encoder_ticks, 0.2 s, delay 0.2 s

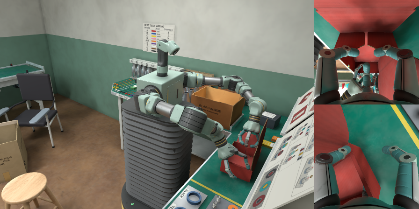R joints 101 26 -127 119 -164 83 64, 555 -141 62, 65 -7 -76, -71 -42 -57, 87, tips 0 -51 147, 43 25 146, -48 25 147. L joints 88 34 -99 87 -92 71 55, 548 91 69, -1 -44 -90, 88 42 -22, 38, tips 0 27 133, 23 -14 133, -23 -13 132. Torso joints 282. Base. Camera 650 -1070 801, -48 77 -41, 85 53 1
3200,2349,604,3404,179,2996,2776,87,0,-51,147,43,25,146,-48,25,147,3051,2433,922,3035,999,2852,2674,38,0,27,133,23,-14,133,-23,-13,132,282,0,0,2048

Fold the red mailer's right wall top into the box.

3192,2345,609,3389,195,3001,2779,72,0,-49,146,44,25,147,-34,26,146,3039,2436,920,3031,1001,2847,2668,46,0,31,136,32,-13,137,-24,-13,132,282,0,0,2048
